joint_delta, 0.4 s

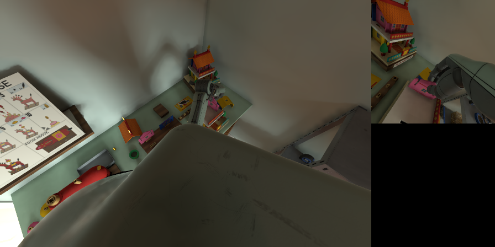R joints 80 25 91 -21 -79 31, 133 -660 201, -2 -8 -100, -40 -91 8, 11, tips 19 42 148, 31 72 150, 8 72 150, -14 51 69. Torso joints 675. Base. Head -66 61. Camera 57 -60 909, 20 -44 -87, -91 -41 0

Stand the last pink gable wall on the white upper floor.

R497510529500463488503t500498500i500501500m500501500r500497509
